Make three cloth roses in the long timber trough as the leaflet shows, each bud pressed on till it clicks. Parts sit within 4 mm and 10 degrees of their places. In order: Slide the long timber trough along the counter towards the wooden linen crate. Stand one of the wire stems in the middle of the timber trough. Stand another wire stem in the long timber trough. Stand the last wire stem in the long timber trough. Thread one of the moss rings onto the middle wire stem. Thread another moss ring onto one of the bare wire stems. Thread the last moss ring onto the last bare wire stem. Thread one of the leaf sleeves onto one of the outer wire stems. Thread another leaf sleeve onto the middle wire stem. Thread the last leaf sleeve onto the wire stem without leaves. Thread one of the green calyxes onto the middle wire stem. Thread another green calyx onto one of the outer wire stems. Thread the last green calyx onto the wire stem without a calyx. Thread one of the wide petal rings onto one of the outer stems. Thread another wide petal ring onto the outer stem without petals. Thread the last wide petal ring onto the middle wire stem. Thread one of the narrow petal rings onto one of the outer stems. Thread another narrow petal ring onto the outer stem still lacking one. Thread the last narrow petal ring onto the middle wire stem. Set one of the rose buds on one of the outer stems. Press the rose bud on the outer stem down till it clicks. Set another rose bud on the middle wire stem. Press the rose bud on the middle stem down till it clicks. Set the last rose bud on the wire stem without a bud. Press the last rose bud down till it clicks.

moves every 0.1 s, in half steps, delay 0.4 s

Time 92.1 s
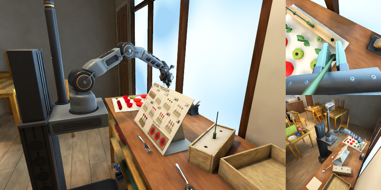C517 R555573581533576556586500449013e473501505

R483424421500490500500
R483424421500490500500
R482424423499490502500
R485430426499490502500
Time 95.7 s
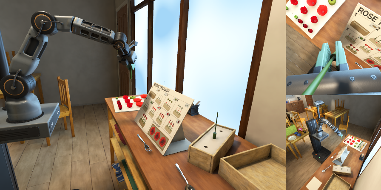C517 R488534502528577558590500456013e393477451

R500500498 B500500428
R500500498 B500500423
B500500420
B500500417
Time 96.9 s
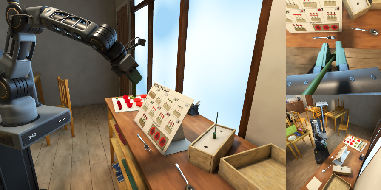C517 R496534400557576530546500411013e390477417

B500500423
B500500428
B500500433
B500500438
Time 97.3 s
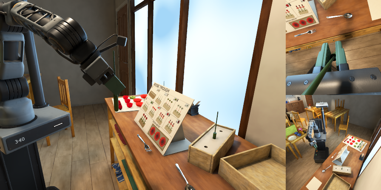C517 R484534368562576517526500403013e385477408

B500500444
B500500450
R501500501 B500500458
B500500465
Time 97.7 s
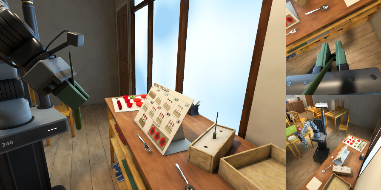C517 R466534339564576503505500400013e377477399

B500500473
B500500481
R502498501 B500500489
R503498503 B502500496
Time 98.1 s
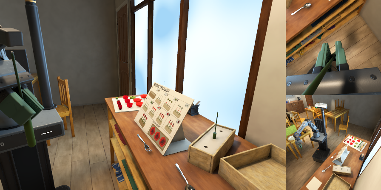C517 R448534320564576493488500401013e370477394

B512500499
B526500501
R502504494 B535500501
B532500501
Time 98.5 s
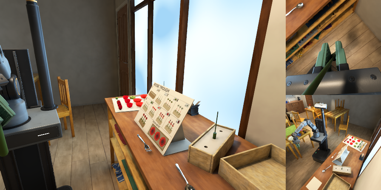C517 R442533315564576489483500401013e368477392

B519500500
B507500503
B504500509
B507500517
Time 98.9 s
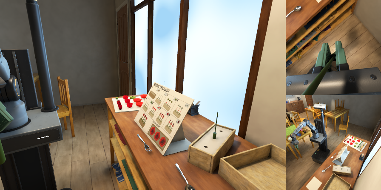C517 R447534308563577489483500401013e373477385

B512500525
R502502501 B515500533
B518501541
R501500501 B521501548
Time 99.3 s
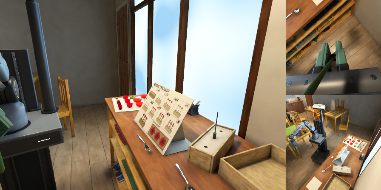C517 R452533305564576490485500401013e377477380

B525501553
R503500500500498500500 B528501558
B530502565
B533502571
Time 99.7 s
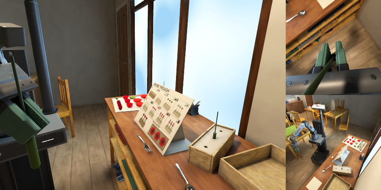C517 R467533310564576497495500400013e386477378

B535503575
B537503578
B538503581
B539503582
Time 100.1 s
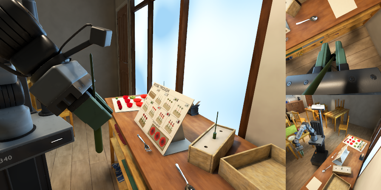C517 R493533324564576509514500401013e402477376

B540503585
R501500502 B541504587
B541504587
B541504586
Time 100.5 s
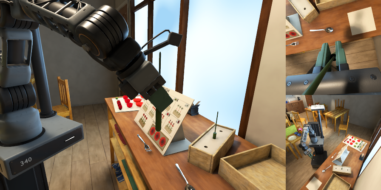C517 R523533348560576523536500407013e423477378

B540503583
B539503582
B538503581
B537503580
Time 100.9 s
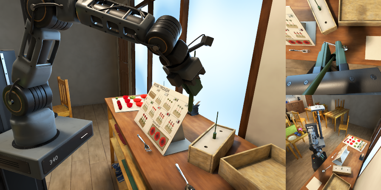C517 R548534382552576538558500419013e444477385

B535503574
B533503570
B531503564
B528502559
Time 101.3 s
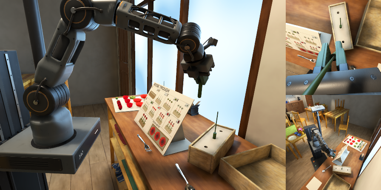C517 R564534418542576549576500435013e461477396

R501500498 B525502551
B522502546
B519502540
B516501533
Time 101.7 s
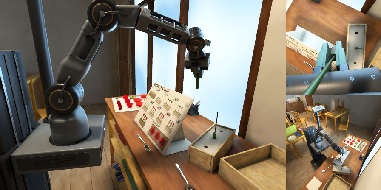C517 R569534452531576557588500452013e473477409

R499498497 B512501526
B508501519
B505501513
R501500498
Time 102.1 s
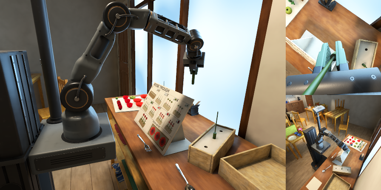C517 R570534471524576560593500463013e478477415

hold
hold
R498498499
hold
